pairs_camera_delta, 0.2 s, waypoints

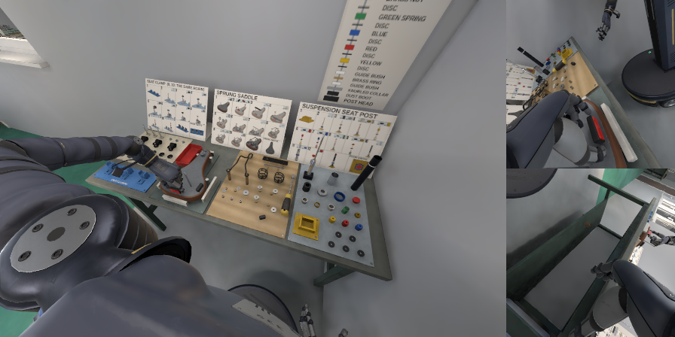R 233 500 552, 52 -41 75, -86 -21 47, 96, tips 15 -12 123, 21 106 124, 4 106 125, -13 107 122, -28 104 102. L -330 85 710, 2 67 74, -95 -23 23, 40, tips 15 -9 124, 15 -85 125, 6 -43 74, -10 -41 63, -22 -40 57. Head 32 49. Camera 1447, 0 -66 -75

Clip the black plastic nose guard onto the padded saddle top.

R: position x=+0 y=+0 z=+0 thumb thumb_x=+0 thumb_y=+0 thumb_z=+0 ring ring_x=+0 ring_y=+0 ring_z=+0 | L: position x=+4 y=-14 z=-19 rotation rx=+0.0 ry=-0.4 rz=-0.6 grip=-9 thumb thumb_x=+0 thumb_y=-7 thumb_z=+0 index index_x=+1 index_y=+7 index_z=+0 middle middle_x=+0 middle_y=+0 middle_z=+1 ring ring_x=+0 ring_y=+1 ring_z=+3 little little_x=+1 little_y=+0 little_z=+2
